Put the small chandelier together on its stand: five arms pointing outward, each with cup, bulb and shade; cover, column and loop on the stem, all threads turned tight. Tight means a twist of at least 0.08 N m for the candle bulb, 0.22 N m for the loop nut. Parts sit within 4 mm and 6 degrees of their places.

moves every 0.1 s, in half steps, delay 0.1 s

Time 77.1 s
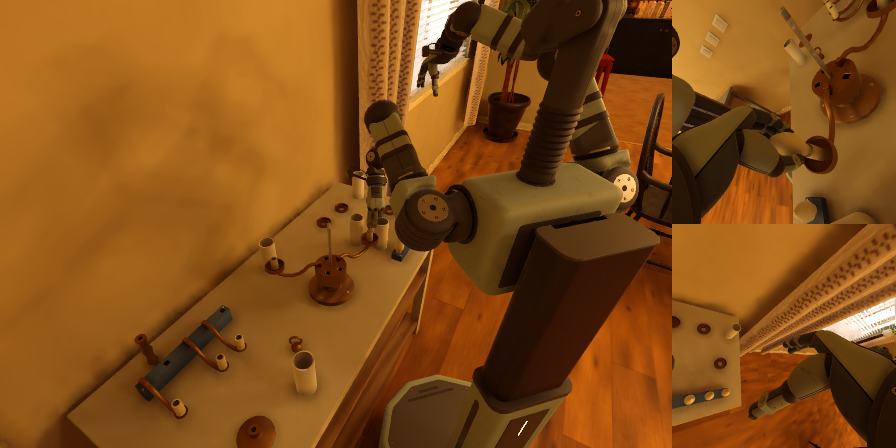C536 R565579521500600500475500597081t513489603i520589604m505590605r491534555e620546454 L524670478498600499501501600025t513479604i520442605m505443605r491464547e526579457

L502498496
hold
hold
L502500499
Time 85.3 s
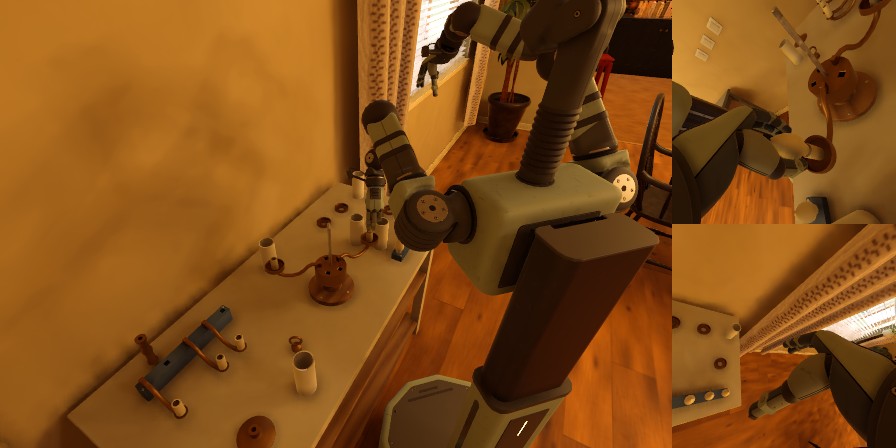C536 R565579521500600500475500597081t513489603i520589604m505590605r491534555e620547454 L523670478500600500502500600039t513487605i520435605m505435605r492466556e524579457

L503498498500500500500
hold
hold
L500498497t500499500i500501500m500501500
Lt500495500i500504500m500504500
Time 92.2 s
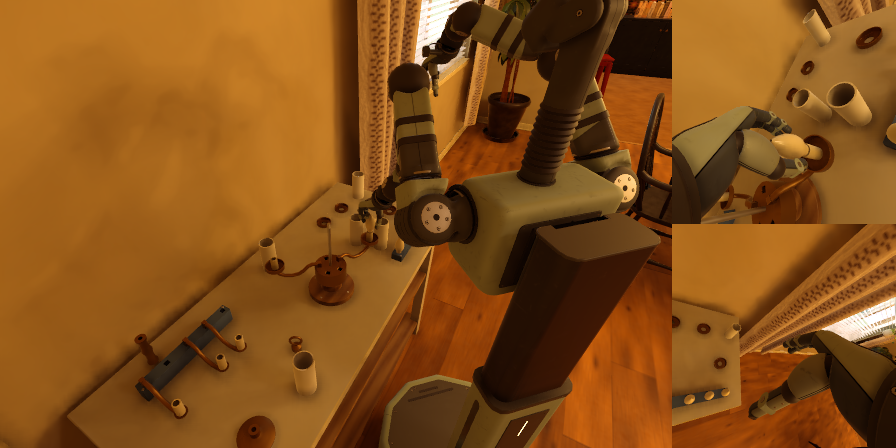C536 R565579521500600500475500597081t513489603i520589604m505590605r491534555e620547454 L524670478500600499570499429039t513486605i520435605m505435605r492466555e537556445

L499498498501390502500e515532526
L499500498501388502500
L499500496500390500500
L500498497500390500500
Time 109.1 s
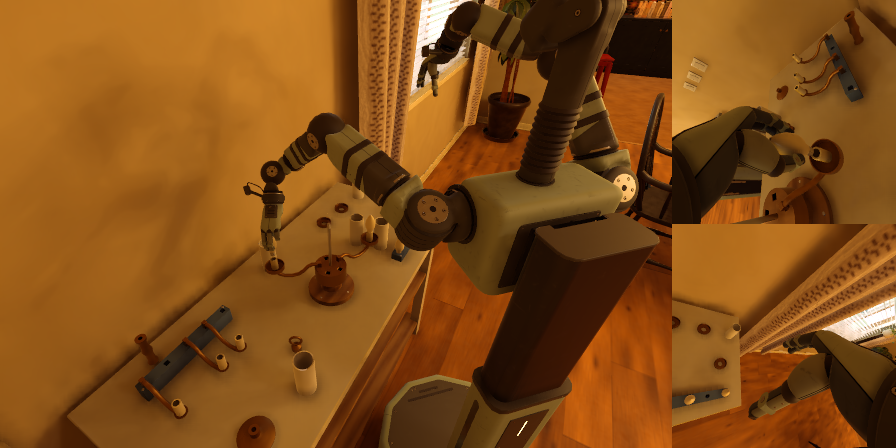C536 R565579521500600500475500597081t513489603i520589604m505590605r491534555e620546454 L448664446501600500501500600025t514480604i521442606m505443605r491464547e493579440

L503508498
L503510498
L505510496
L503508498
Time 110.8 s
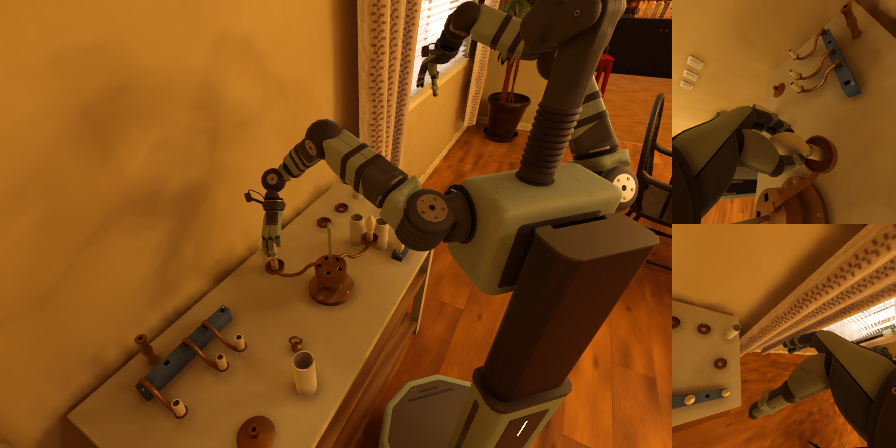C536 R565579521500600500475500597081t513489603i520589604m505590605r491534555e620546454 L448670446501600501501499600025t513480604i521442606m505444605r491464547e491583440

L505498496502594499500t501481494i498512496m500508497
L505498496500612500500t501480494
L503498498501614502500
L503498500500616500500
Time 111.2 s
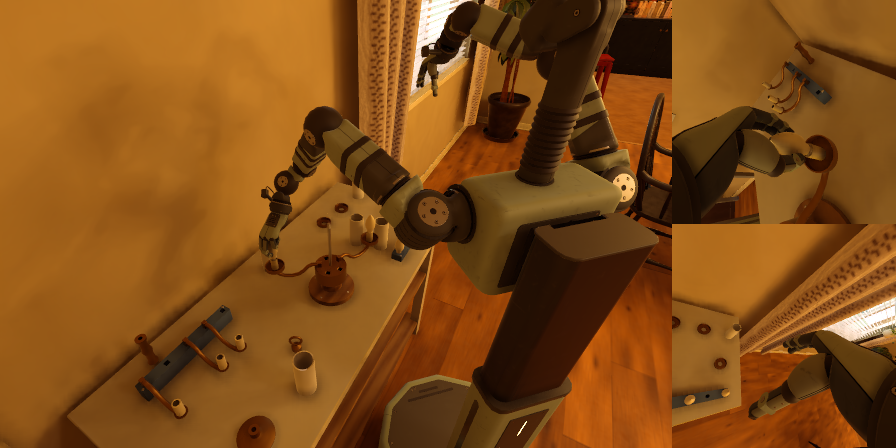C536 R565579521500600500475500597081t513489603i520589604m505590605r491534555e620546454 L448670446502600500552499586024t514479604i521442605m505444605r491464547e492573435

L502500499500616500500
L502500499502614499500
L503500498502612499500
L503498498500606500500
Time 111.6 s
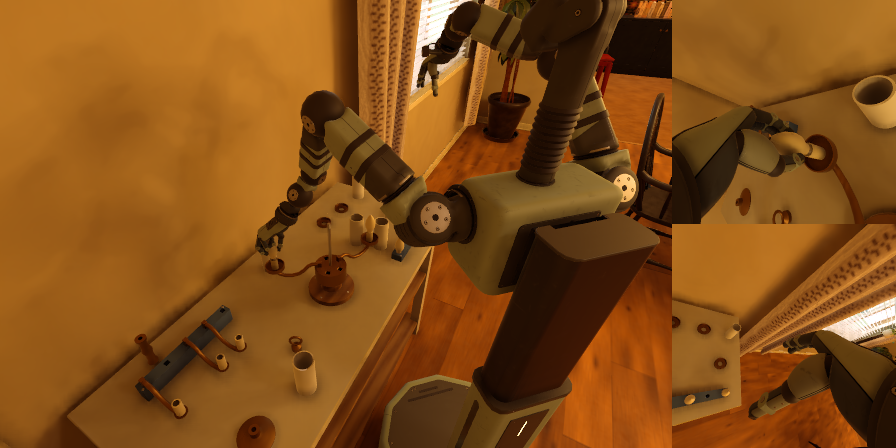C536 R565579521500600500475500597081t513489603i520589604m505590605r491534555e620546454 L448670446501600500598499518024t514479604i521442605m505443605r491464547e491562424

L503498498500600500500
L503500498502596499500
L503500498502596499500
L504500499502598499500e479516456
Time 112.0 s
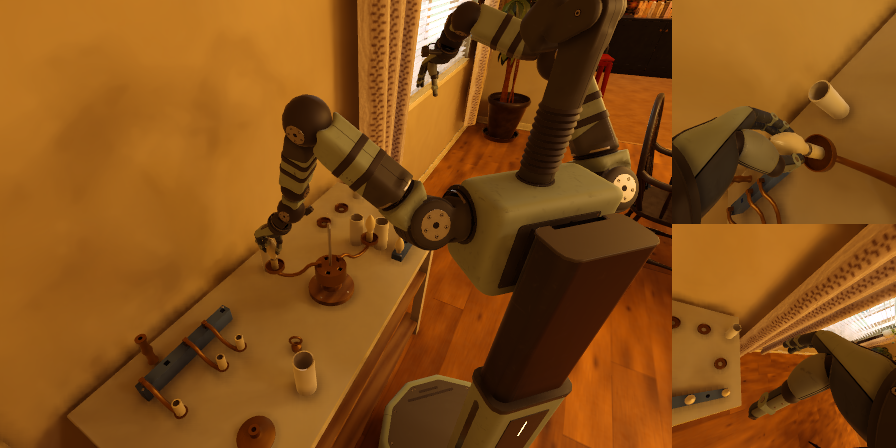C536 R565579521500600500475500597081t513489603i520589604m505590605r491534555e620546454 L448670447501600500585499447024t513479604i521442605m505443605r491464547e485559403

L504502499500606500500e488520514
L504500499500614500500e483532538
L504500499500616500500
L506500498502616499500
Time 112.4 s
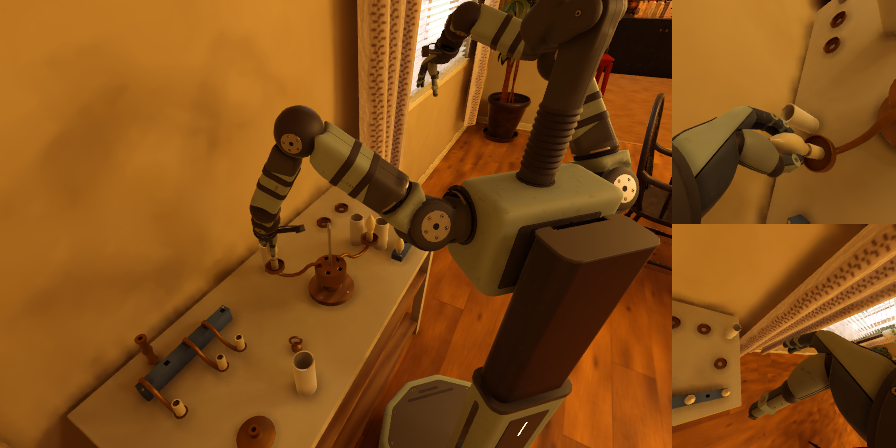C536 R565579521500600500475500597081t513489603i520589604m505590605r491534555e620546454 L448670447500600500525500403024t512479604i521442605m505443605r491464547e482563402

L506502495502616499500t504480494m500509497
L505502494502614499500
L506500495500616500500
L508500497500616500500
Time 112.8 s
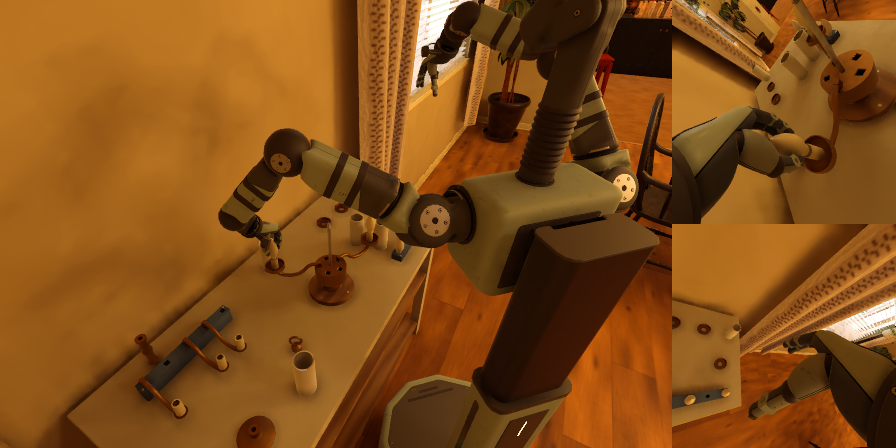C536 R565579521500600500475500597081t513489603i520589604m505590605r491534555e620546454 L448670447500600502445502417024t512480604i521443605m505444605r491464547e475576404

L506500498500614500500
L504502495498614501500e489572536
L505500494498614501500
L506498495500614500500
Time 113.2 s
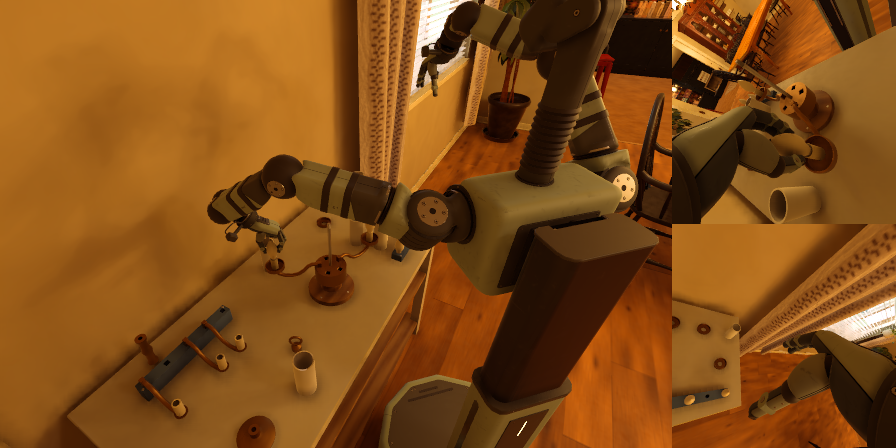C536 R565579521500600500475500597081t513489603i520589604m505590605r491534555e621546454 L448670447500600502401500486024t513481604i521444605m506445604r491464547e471591410

L506500495500614500500
L505500496500612500500t503479494i498510498m499506498
L506500498500602500500e535508571
L505500496498582501500t502478493m500506498e539498563
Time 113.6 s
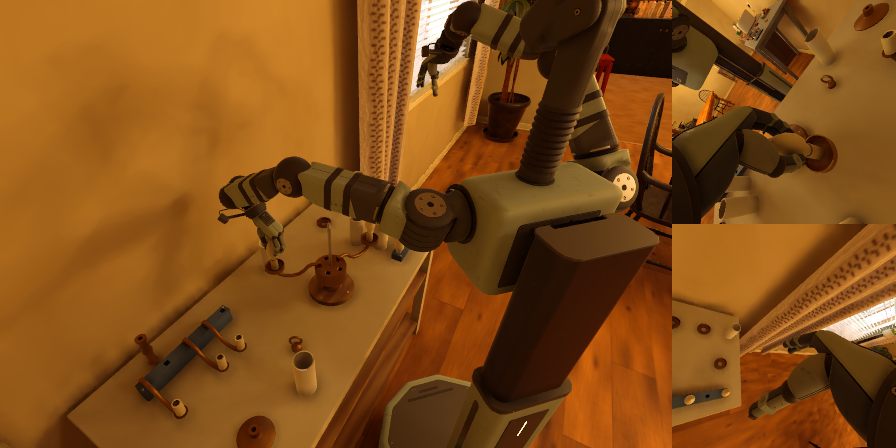C536 R565579521500600500475500597081t513489603i520589604m505590605r491534555e621546454 L448670447501600502422500563024t515481604i521443605m505445604r491464547e475597423

L505498496498546501500
Lt499479494i498512497
hold
hold
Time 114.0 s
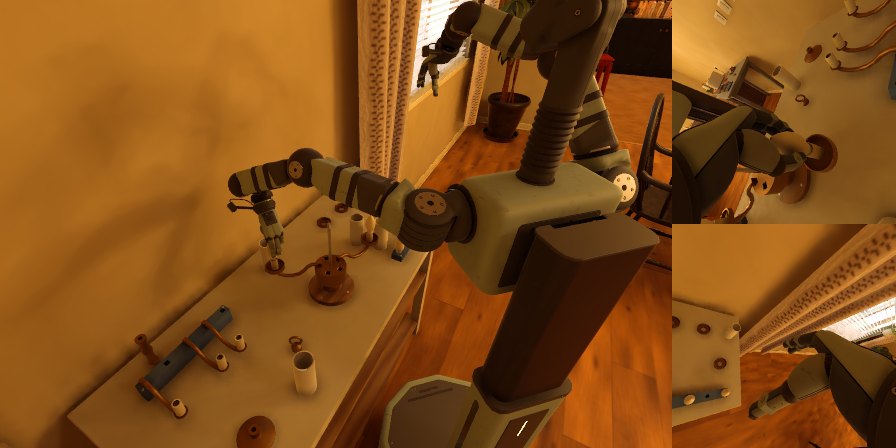C536 R565579521500600500475500597081t513489603i520589604m505590605r491534555e620546454 L448670447502600501451500587024t516480604i520442606m505445605r491464547e480597432

Lt499486497i499508498m500504499e504498505
L506496498t501497500i500502500m500501500
Lt501500500i500499500m500499500
L503496498501492502500t501500500i500499500e502492499
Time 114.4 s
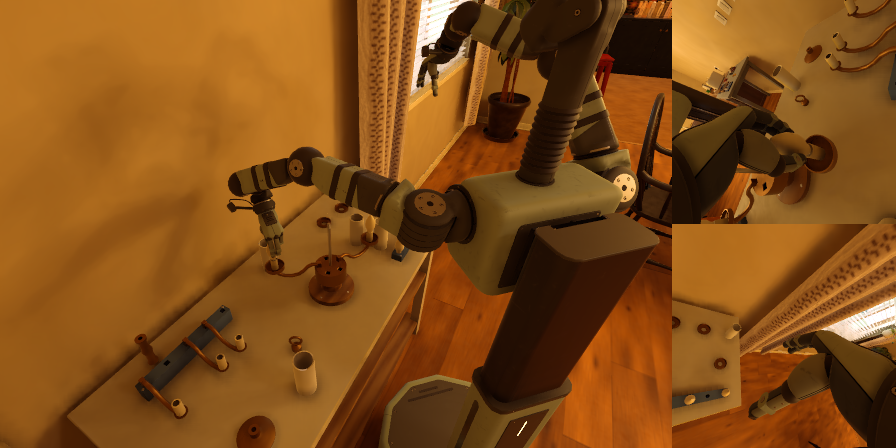C536 R565579521500600500475500597081t513489603i520589604m505590605r491534555e620546454 L448670446501600501451500587025t515481605i520442606m505444605r491464547e481596432

L502496496501454502500i500499500m500499500
L502496496500414503500t500500499i500499500m500499500
L504496495500392500500t500503499i500496499m500497499
L502496496500388500500t499506500i499493500m500493500r500501503
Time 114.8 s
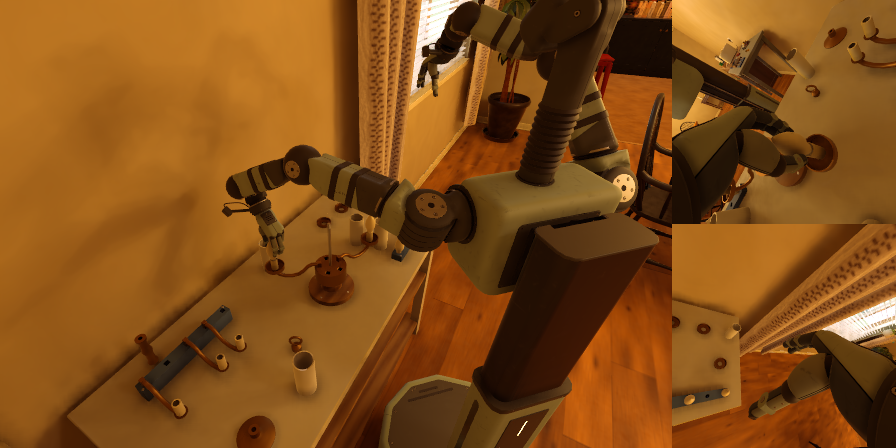C536 R565580522500600500475500597081t513489603i520589604m505590605r491534555e620546454 L448670447500600501426499567029t516483605i521440606m506443605r491464547e478593427

L503496498498388501500t498506500i499495500r501502505
L504496499500390503500t498502500r501502506
L504496499500390503500m500498500r500501505
L503496498500388500500t499498500r500500504
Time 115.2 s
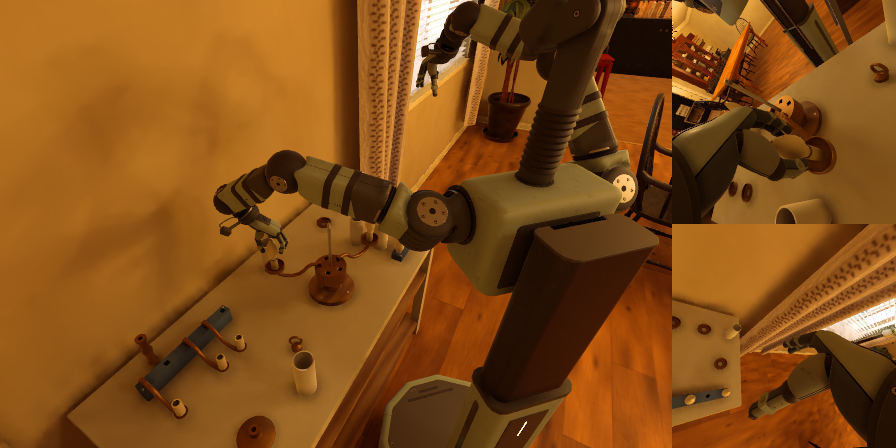C536 R565579521501600500475500597081t513489603i520589604m505590605r491534555e620546454 L448670446499600501400500492040t514488604i520435606m506436605r492466551e473588411

L503496498500390500500t499499500
L500496497500390503500
L502496499500390503500
L502498499501388502500e525444484
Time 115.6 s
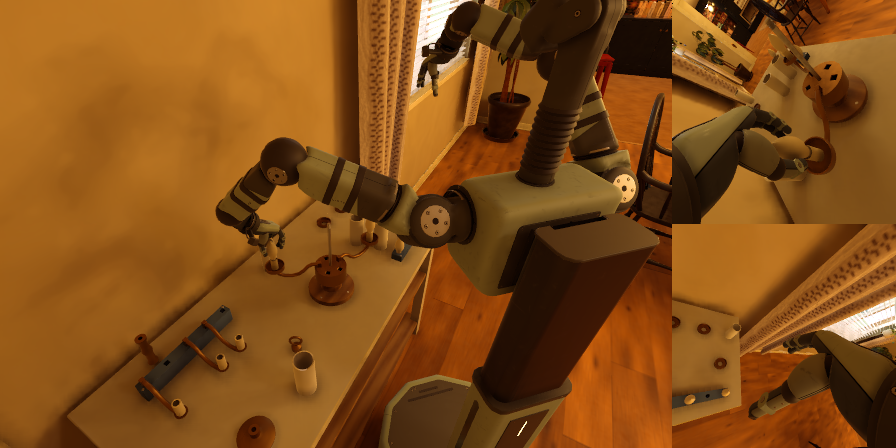C536 R565579521500600500475500597081t513489603i520589604m505590605r491534555e620547454 L448669447499600500438499421040t513487604i520435606m506435605r492466555e474575400

L502498499501388502500e531448512
L502498499500390503500e537452540
L502498499500388503500
L501496502501390502500
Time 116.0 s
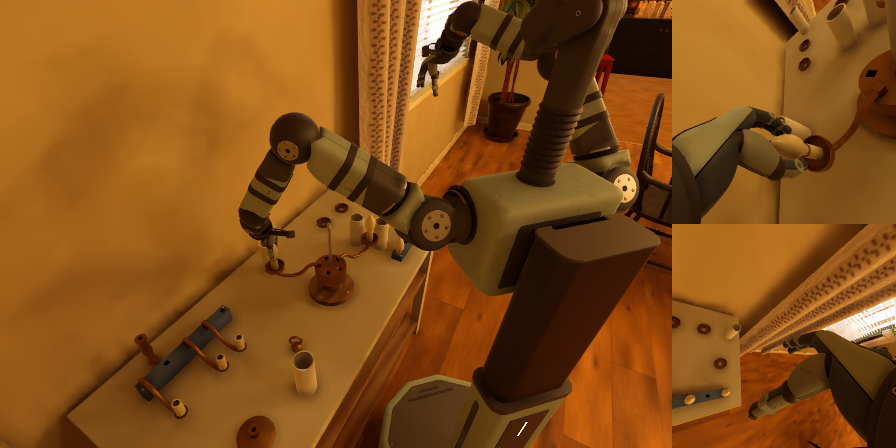C536 R565579521500600500475500597081t513489603i520589604m505590605r491534555e620547454 L449669446500600499516499401040t513487604i520435606m506435605r492466555e481564401

L503496500502394503500
L502498499501400502500
L502498499501404502500
L500498500501404502500
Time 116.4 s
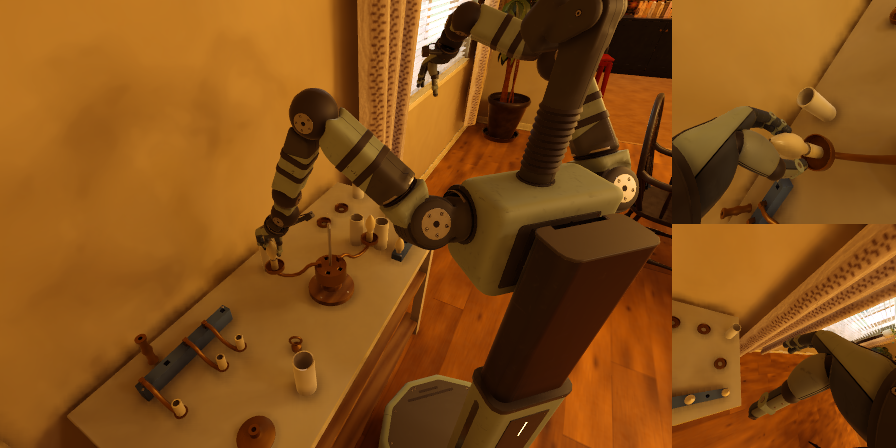C536 R565579521500600500475500597081t513489603i520589604m505590605r491534555e620546454 L449670446501600499581499441040t513487604i520435606m506435605r492466555e489557412

L501498502500398503500
L502498499500392503500
L502496496500388503500
L500496497501386502500
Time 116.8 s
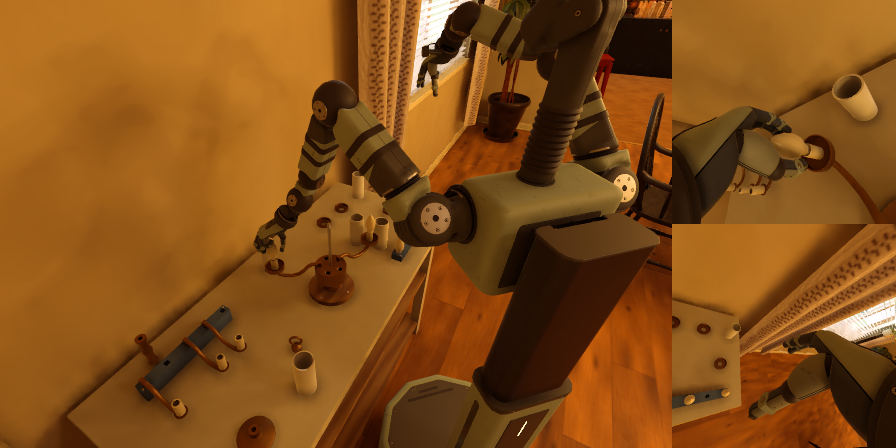C536 R565580521500600500475500597081t513489603i520589604m505590605r491534555e620546454 L449670447501600499599499510040t513487604i520435606m506435605r492466555e498560430

L500498497501388502500
L502500496500388503500
L505502496500392503500
L504502499501400502500
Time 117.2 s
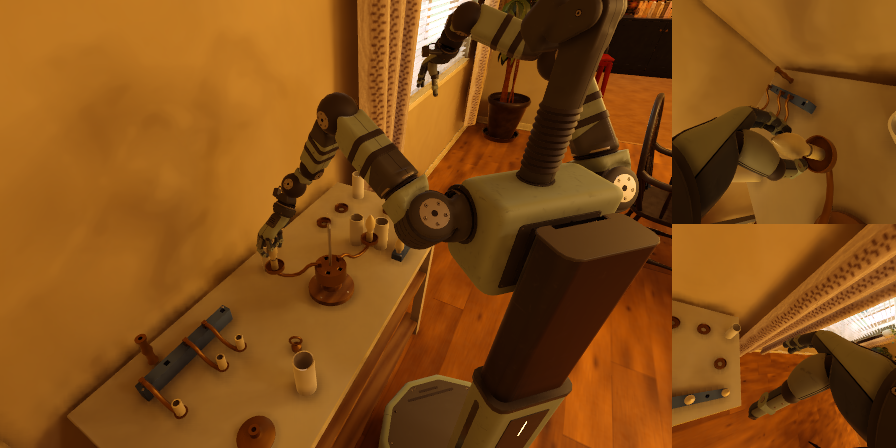C536 R565579521500600500475500597081t513489603i520589604m505590605r491534555e620546454 L448670447501600500560500580040t513487604i520435606m506435605r492466555e498570439

L503502498500420500500
L503500498500448500500
L505498496500474500500
hold
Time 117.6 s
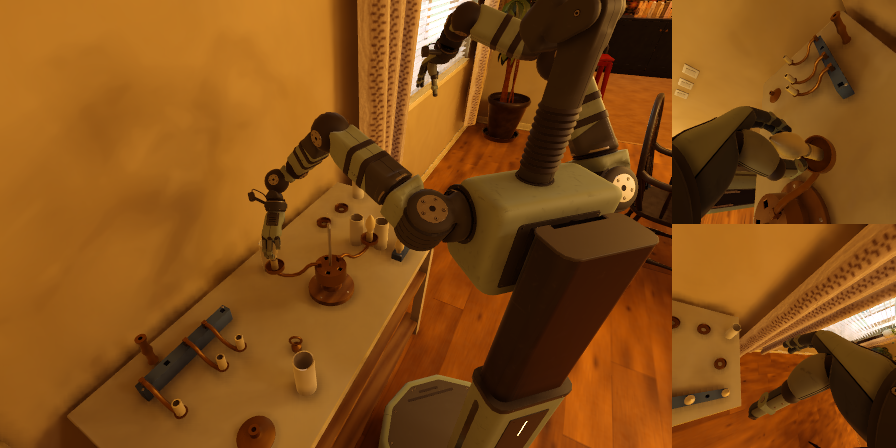C536 R565579521500600500475500597081t513489603i520589604m505590605r491534555e620546454 L448670447500600500503500600040t513487604i520435606m506435605r492466555e494581442

L503498498500498500500
L503498498
hold
hold
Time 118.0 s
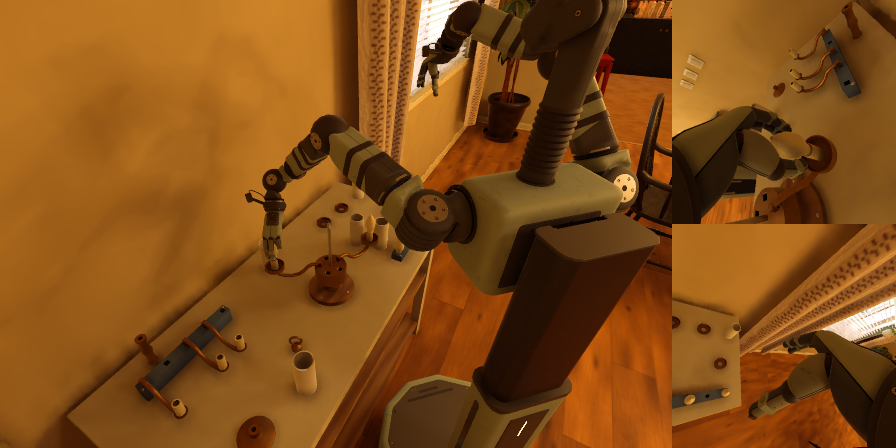C536 R565579521500600500475500597081t513489603i520589604m505590605r491534555e620546454 L449670447500600500501500600040t513487604i520435606m506435605r492466555e494581442

hold
hold
Lt500497500i500504500m500503500
L503496498500502500500t500493500i500507500m500506500
Lt500490500i500506500m500506500
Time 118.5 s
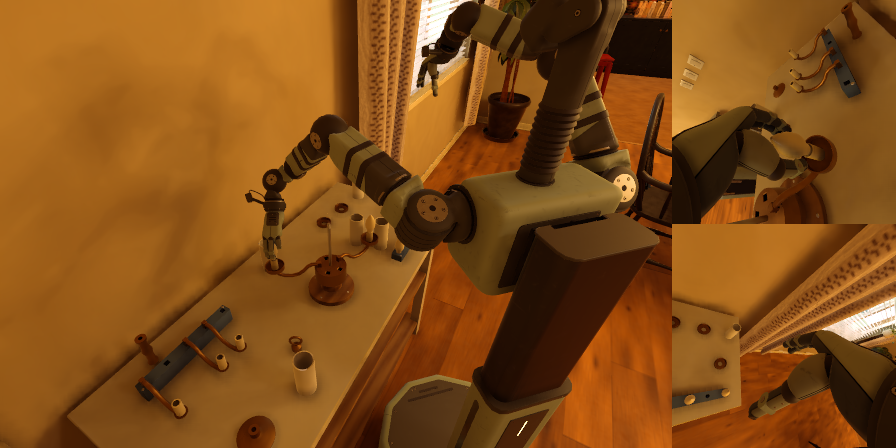C536 R565579521500600500475500597081t513489603i520589604m505590605r491534555e620546454 L449670447500600500501500600038t513486604i520435606m506436605r492466555e494581442

Lt500496500i500506500m500505500
Lt500502500i500501500m500505500
L503498498501508502500t500497499i500503499m500501500
L502500499500546500500t501487497i500506498m500503498r500500498
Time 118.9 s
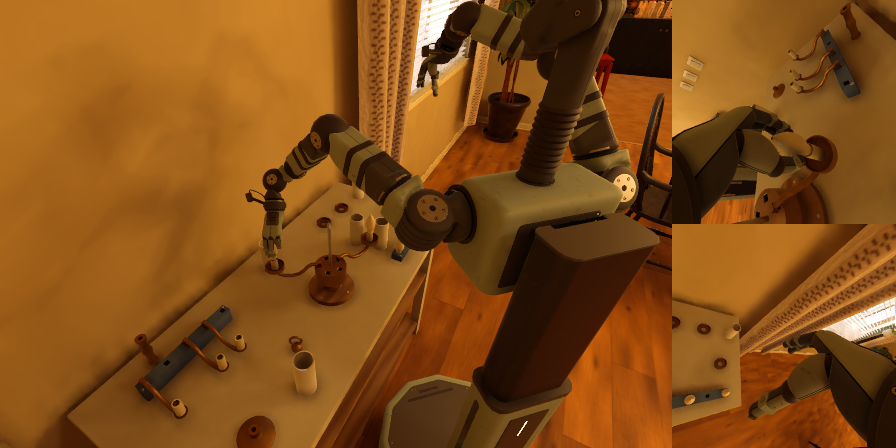C536 R565579521500600500475500597081t513489603i520589604m505590605r491534555e620546454 L449670447500600500502500600028t513482605i520441606m506442605r492466555e494581442

L502498499502586499500t501484496i499507498m500504498
L503496498502608499500r500500497
L502496496501614502500t502486497i499508499m499505499
L500498497501614502500t502484496i499510498m499506498r500500498
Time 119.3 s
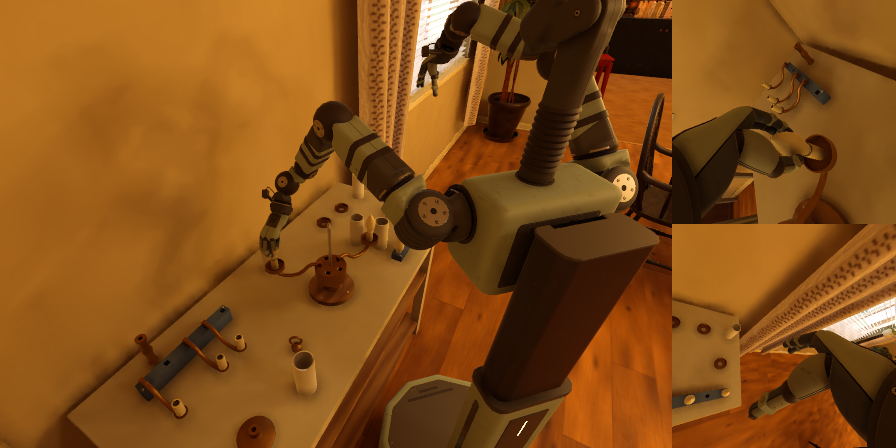C536 R565579521500600500475500597081t513489603i520589604m505590605r491534555e620546454 L449670447501600501552499585025t512480604i520441605m506443605r492466553e497571439

L502498499500614500500t502482495i499511497m500507497r500500498e508456467
L502498499500612500500t502482495i499512497m500508497r500500498
L502498499502612499500r500500498
L502498499502606499500r500500498
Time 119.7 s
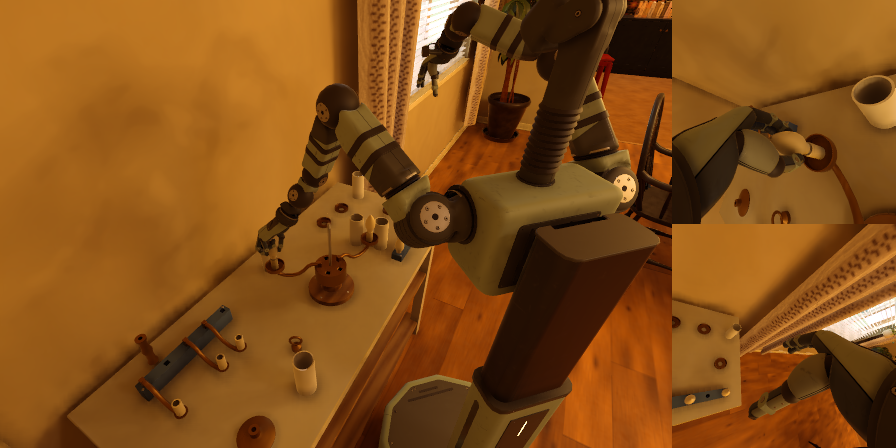C536 R565579521500600500475500597081t513489603i520589604m505590605r491534555e620547454 L448670446500600500598499518024t513479604i520441605m505443604r492466551e499561431

L502498499503598500500
L503500498500594500500
L503500498500594500500m500507498r500499499
L503500500502598499500
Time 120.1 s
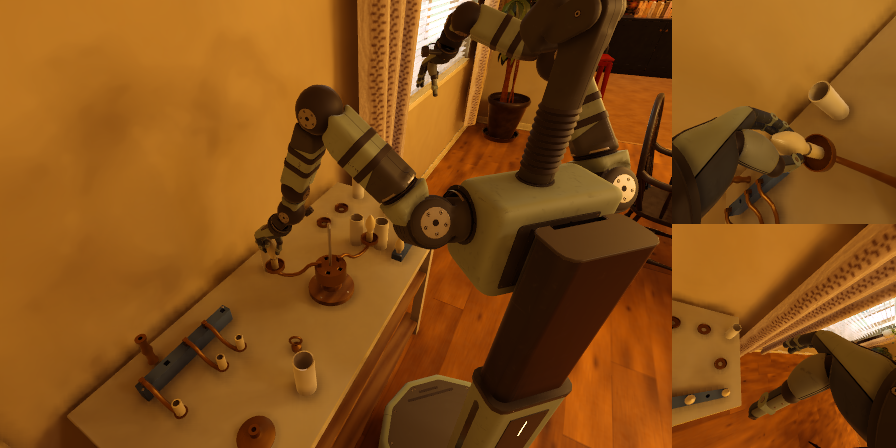C536 R565579521500600500475500597081t513489603i520589604m505590605r491534555e620547454 L448670446501600501585500447024t513479604i520441605m505443604r492466549e490558413

L503500500502606499500
L503500500500612500500
L504500499500616500500r500499499
L504500499500616500500
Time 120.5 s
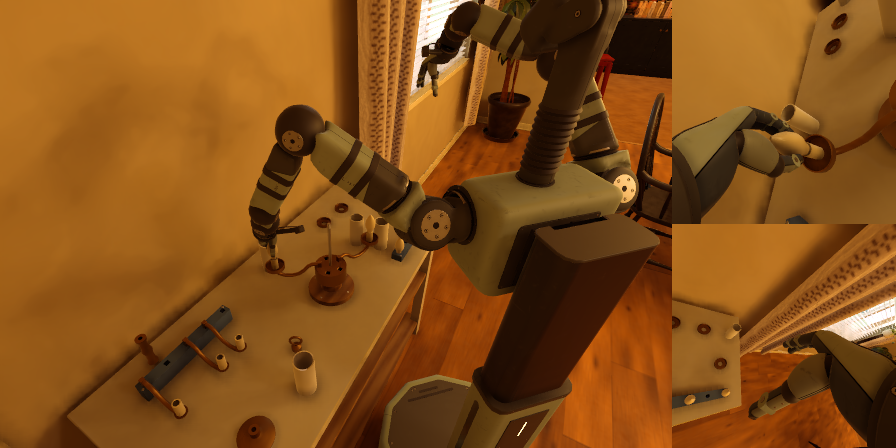C536 R565579521500600500475500597081t513489603i520589604m505590605r491534555e620547454 L448670447501600502525501403024t512479604i520441605m505443605r492465548e481564402

L504500499502614499500
L504500499502614499500
L506500498500614500500t504481494i498511497
L506500498500612500500
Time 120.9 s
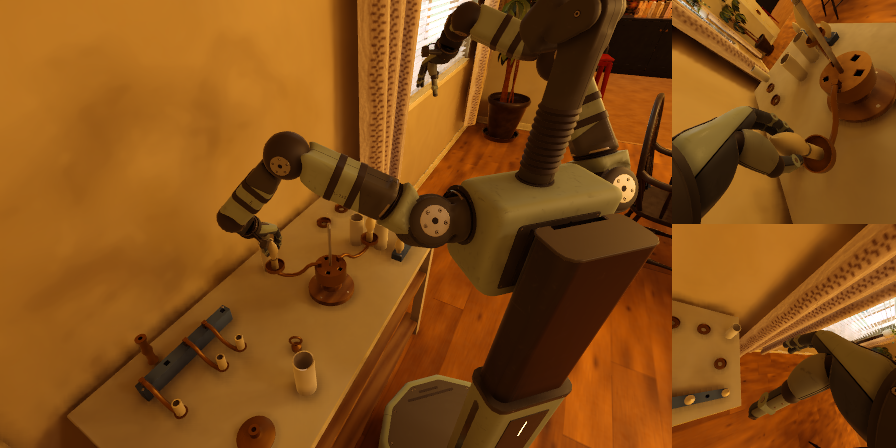C536 R565579521500600500475500597081t513489603i520589604m505590605r491534555e620547454 L448670447501600502444502417024t511479604i520442605m505443605r492464547e474577404

L506500498500614500500
L506500498500614500500
L506498498500612500500e508554554
L507498500500612500500
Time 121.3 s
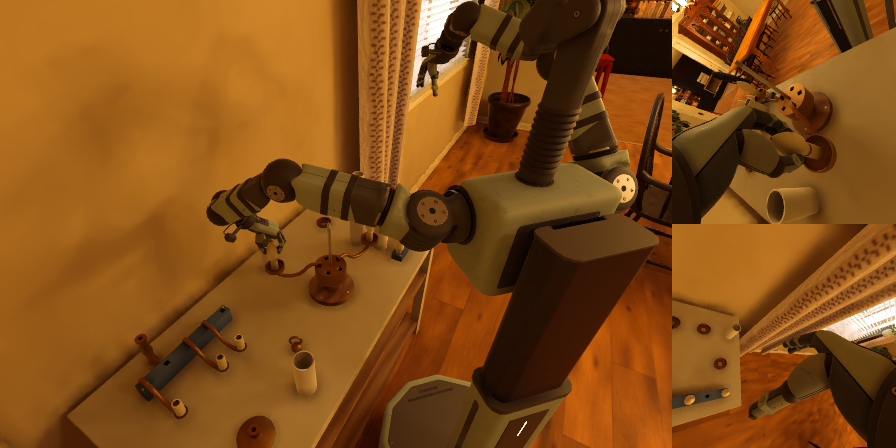C536 R565579521500600500475500597081t513489603i520589604m505590605r491534555e620547454 L448671447501600501401501487024t513480604i520442605m505444604r492464547e471593410

L507498500500614500500t503485496i499509497m500504498
L506498498501612502500t502487497i499508498m500503499
L505500496501600502500e537498567
L505498496500578500500e538492564
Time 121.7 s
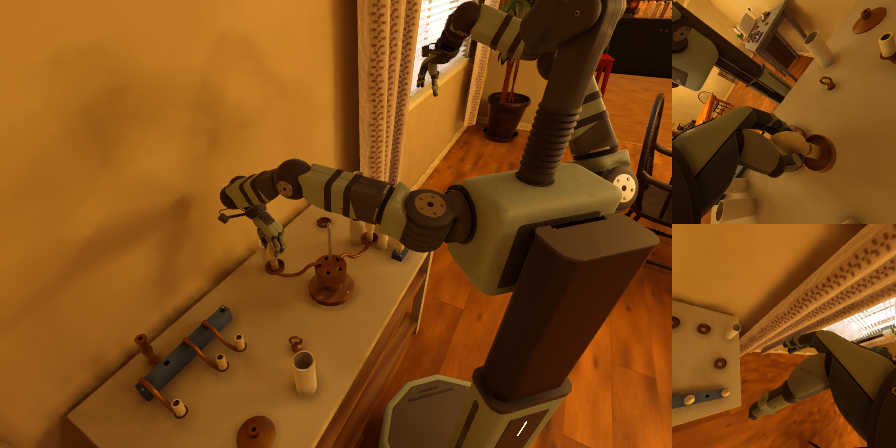C536 R565579521500600500475500597081t513489603i520589604m505590605r491534555e620546454 L448671447501600500423500564025t514479604i520441605m505443604r492464547e475599423

L505496496500542500500
Lt501487497
hold
hold
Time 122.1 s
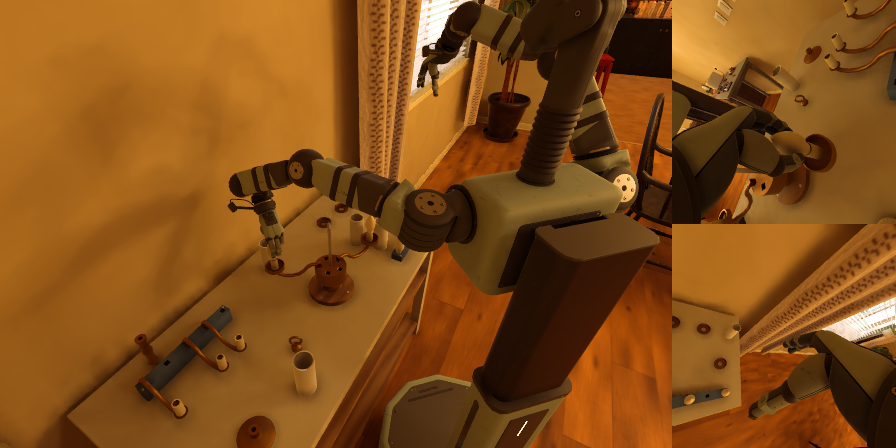C536 R565579521500600500475500597081t513489603i520589604m505590605r491534555e620546454 L448671447501600500452500588025t514479604i520441605m505443605r492464547e480597432

hold
L503496498t501488497
Lt501495499i500504499m500502499e504494502
L503494498t500501500i500499500m500499500
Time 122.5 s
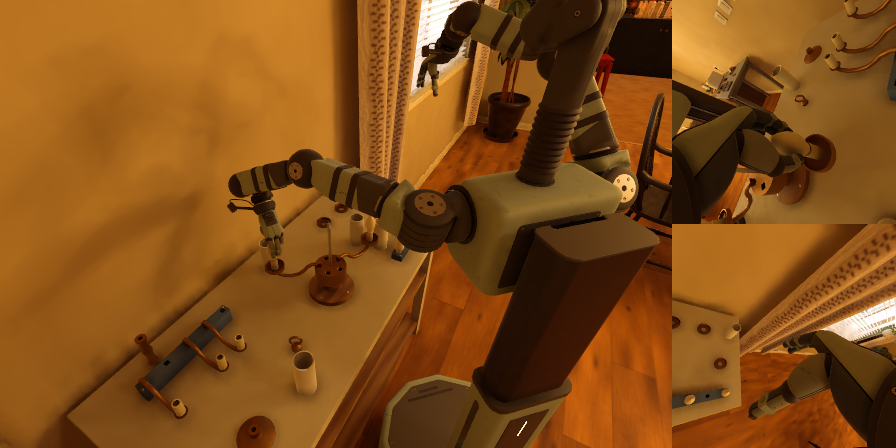C536 R565579521500600500475500597081t513489603i520589604m505590605r491534555e620546454 L448671447501600500451500587025t513479604i520441605m505443605r492464547e480597432

L503494498500494500500
L503494498501456502500
L502496496501414502500t500501500i500499500m500499500
L504496495500394500500t500502500i500498500m500498500
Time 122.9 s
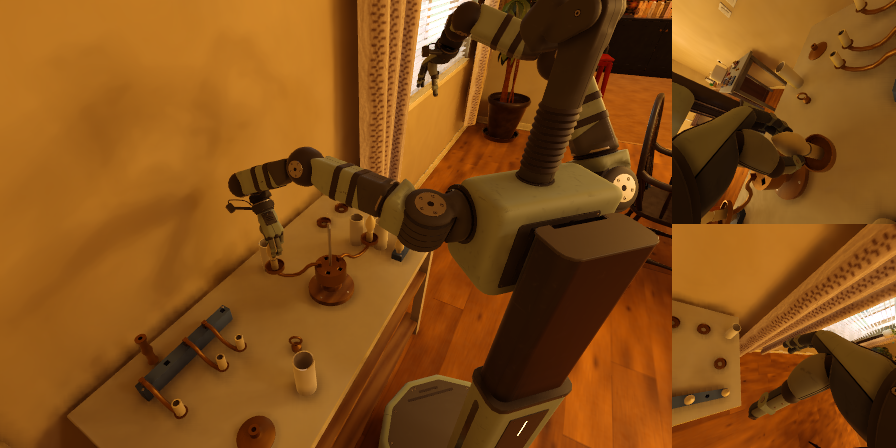C536 R565579521500600500475500597081t513489603i520589604m505590605r491534555e620546454 L448670447500600500440500580028t513481604i520439605m505441605r492464547e480595430

L504496495498388501500t501506500i500495500m500494500r500501501
L503496498498388501500t501506500i500496500r500501504
L504496499500390503500t500503500i500498500r500502505
L503498498500390503500r500501505
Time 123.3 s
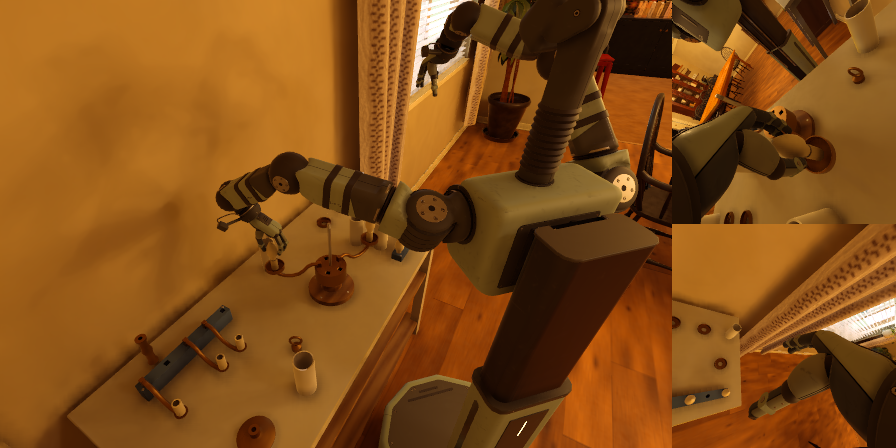C536 R565579521500600500475500597081t513489603i520589604m505590605r491534555e620546454 L448670446500600500401500513038t513486604i520435605m505436605r492465548e473591415

L503498498501390502500r500500504
L503498498501390502500r500500503
L503496498501392502500
L502496499500390503500r500500501
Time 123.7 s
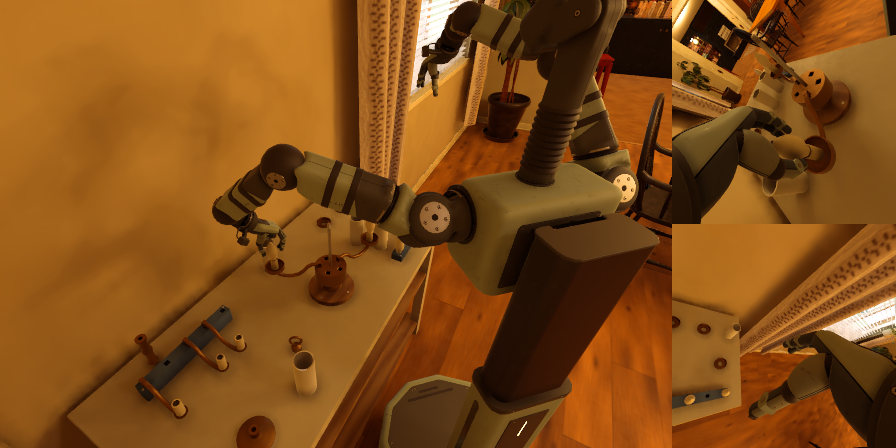C536 R565579521500600500475500597081t513489603i520589604m505590605r491534555e620546454 L448670447500600500423500437040t513487604i520435605m505435605r492466554e473580403

L502498499500390503500
L502496499500390503500e529448506
L502496499501390502500e536450538
L502498499501390502500
